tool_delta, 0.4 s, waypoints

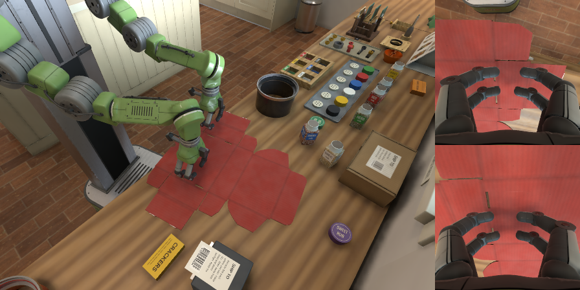R -84 697 470, -1 100 -1, 48 1 88, 34, tips 19 -28 133, 18 22 130, -18 22 130, -18 -21 130. L -28 689 683, -1 100 -3, 49 4 87, 30, tips 18 26 130, 18 -20 129, -18 -19 129, -18 20 129. Base. Camera 727, 0 77 64, 100 0 0

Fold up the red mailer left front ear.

R499509500500500500496t500505498i500502500m500501500r500498501 L512507499502500499499t500497500i500497501m500496501r500503501 B500500500
